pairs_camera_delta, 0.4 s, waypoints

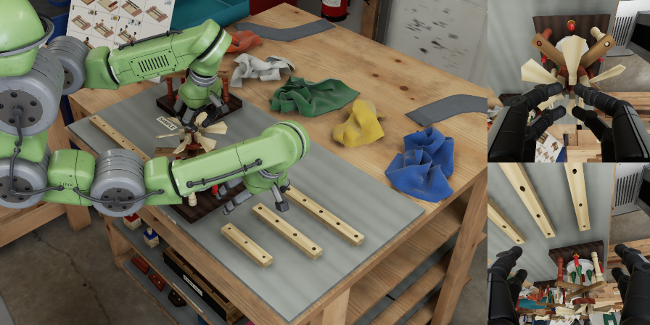R 19 65 1265, -21 39 90, -88 32 -35, 124, tips 19 -70 147, 18 70 147, -18 70 146, -18 -70 146. L -115 -100 1358, -18 56 81, -78 42 -46, 13, tips 18 13 145, 18 -16 146, -18 -11 146, -18 12 146. Base. Camera 1885, -2 -77 -64

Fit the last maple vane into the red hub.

R: position x=+0 y=+0 z=+0 grip=+1 thumb thumb_x=+0 thumb_y=+0 thumb_z=+0 index index_x=+0 index_y=+0 index_z=+0 middle middle_x=+0 middle_y=+0 middle_z=+0 ring ring_x=+0 ring_y=+0 ring_z=+0 | L: position x=+14 y=-52 z=+38 rotation rx=+2.4 ry=+23.3 rz=+20.8 grip=+1 thumb thumb_x=+0 thumb_y=+2 thumb_z=+1 index index_x=+0 index_y=+1 index_z=+1 middle middle_x=+0 middle_y=-3 middle_z=+1 ring ring_x=+0 ring_y=+2 ring_z=+1 | base forward=+0 left=+0 turn_left=+0.0
